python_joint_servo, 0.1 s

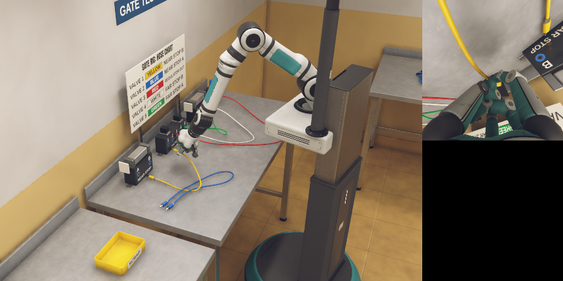R joints -44 45 112 80 -21 -43, 538 333 932, 55 3 -84, 84 4 55, 24, tips 0 25 106, 10 -2 144, -16 -19 79, 4 -9 125, -9 -2 145. Torso joints 812. Base. Camera -714 1765 2131, 51 -69 -52, -80 -60 0
arm.servo_j([-0.761, 0.785, 1.961, 1.396, -0.370, -0.753])
arm.gripper.move(0.024)
arm.move_thumb(0.000, 0.025, 0.106)
arm.move_index(0.010, -0.002, 0.144)
arm.move_middle(-0.016, -0.019, 0.079)
arm.move_ring(0.004, -0.009, 0.125)
arm.move_little(-0.009, -0.002, 0.145)
torso.move(0.812)
base.move(0.000, 0.000, 0.000)

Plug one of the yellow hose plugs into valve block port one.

arm.servo_j([-0.655, 0.758, 2.046, 1.022, -0.334, -0.539])
arm.gripper.move(0.031)
arm.move_thumb(0.000, 0.028, 0.100)
arm.move_index(-0.003, -0.002, 0.137)
arm.move_middle(-0.012, -0.017, 0.093)
arm.move_ring(0.012, -0.018, 0.110)
arm.move_little(0.003, -0.001, 0.137)
